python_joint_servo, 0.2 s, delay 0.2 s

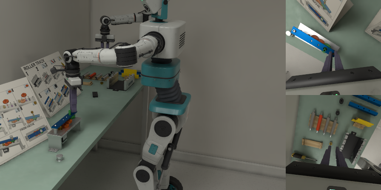R joints 106 50 -109 87 -79 84 -68, 515 -309 184, 0 0 -100, -98 -22 0, 20. L joints 19 93 -28 111 89 -81 63, 351 470 117, 0 0 -100, 68 -73 0, 10. Torso joints 390. Base. Camera -357 1781 719, 25 -91 -33, -96 -28 4
right.servo_j([1.854, 0.866, -1.898, 1.514, -1.380, 1.472, -1.180])
right.gripper.move(0.020)
left.servo_j([0.334, 1.618, -0.492, 1.937, 1.554, -1.407, 1.096])
left.gripper.move(0.010)
torso.move(0.390)
base.move(0.000, 0.000, 0.000)

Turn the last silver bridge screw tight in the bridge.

right.servo_j([1.854, 0.867, -1.898, 1.515, -1.381, 1.471, -1.180])
left.servo_j([0.331, 1.617, -0.489, 1.937, 1.556, -1.409, 0.207])
left.gripper.move(0.000)
